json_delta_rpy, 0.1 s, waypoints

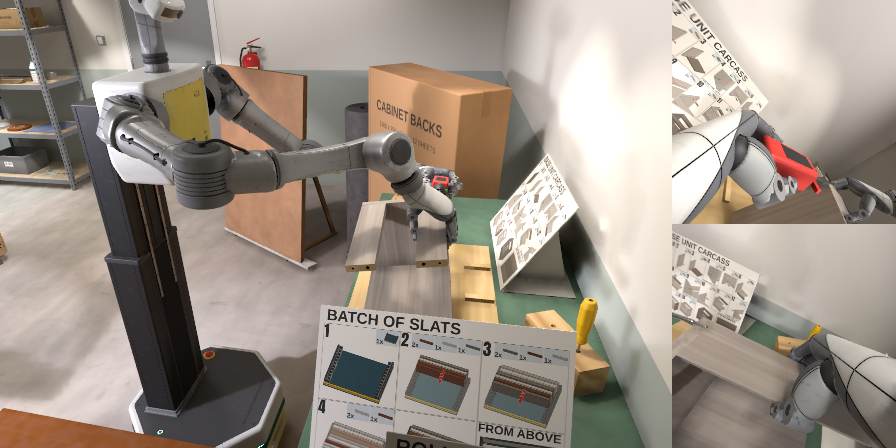R 791 -253 1007, -12 21 -97, 99 -2 -12, 30, tips 15 26 133, 26 77 133, 6 68 132, -11 74 130. L 809 41 1008, -1 -100 6, -100 1 0, 35, tips 15 -27 133, 19 -78 135, 6 -78 136, -12 -65 131. Base. Camera 798 -1183 1509, -20 87 -45, 98 21 -3

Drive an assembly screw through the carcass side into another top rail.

{"right": {"position": {"x": -0.2, "y": 0.4, "z": 3.0}, "rotation": {"roll": 0.3, "pitch": -1.4, "yaw": 0.0}, "grip": 0.16, "thumb": {"thumb_x": 9.0, "thumb_y": 51.0, "thumb_z": -25.0}, "index": {"index_x": -3.1, "index_y": -28.6, "index_z": -7.8}, "middle": {"middle_x": -0.5, "middle_y": -3.4, "middle_z": -1.1}, "ring": {"ring_x": -0.2, "ring_y": -5.6, "ring_z": -0.3}}, "left": {"position": {"x": -0.5, "y": -0.1, "z": 0.5}, "rotation": {"roll": 0.0, "pitch": 0.4, "yaw": -0.1}, "grip": 0.19, "thumb": {"thumb_x": 9.0, "thumb_y": -49.0, "thumb_z": -24.0}, "index": {"index_x": 2.2, "index_y": 34.4, "index_z": -12.3}, "middle": {"middle_x": -0.6, "middle_y": 21.6, "middle_z": -8.9}, "ring": {"ring_x": 0.9, "ring_y": -3.5, "ring_z": 1.0}}, "base": {"forward": -0.1, "left": -0.5, "turn_left": 0.0}}
